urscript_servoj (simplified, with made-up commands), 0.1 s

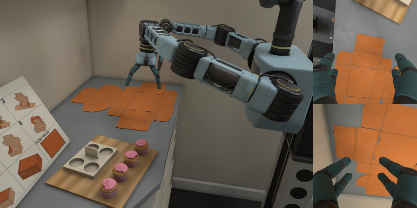R joints 100 58 -94 73 -88 85 91, 584 -400 1015, 20 2 -98, -24 97 -3, 54, tips 19 -35 131, 19 35 131, -19 35 131, -19 -35 131. L joints 105 -6 -94 50 -81 99 70, 540 -30 1057, 6 11 -99, 96 27 8, 112, tips 19 66 131, 19 -66 131, -19 -66 131, -19 66 131. Torso joints 681. Base. Camera 243 933 1463, 22 -87 -45, -97 -26 3
right: servoj([1.7520, 1.0104, -1.6386, 1.2750, -1.5432, 1.4762, 1.5881])
right: rq_move(133)
right: set_thumb([0.019, -0.035, 0.131])
right: set_index([0.019, 0.035, 0.131])
right: set_middle([-0.019, 0.035, 0.131])
right: set_ring([-0.019, -0.035, 0.131])
left: servoj([1.8381, -0.0963, -1.6350, 0.8695, -1.4218, 1.7279, 1.2296])
left: rq_move(0)
left: set_thumb([0.019, 0.066, 0.131])
left: set_index([0.019, -0.066, 0.131])
left: set_middle([-0.019, -0.066, 0.131])
left: set_ring([-0.019, 0.066, 0.131])
set_torso([0.681])
set_base([0.000, 0.000, 0.0000])

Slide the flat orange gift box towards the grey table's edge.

right: servoj([1.7532, 1.0097, -1.6383, 1.2744, -1.5431, 1.4781, 1.5883])
right: rq_move(132)
left: servoj([1.7673, -0.0511, -1.5811, 0.9765, -1.5360, 1.6659, 1.7649])
set_base([0.000, 0.000, 0.0001])
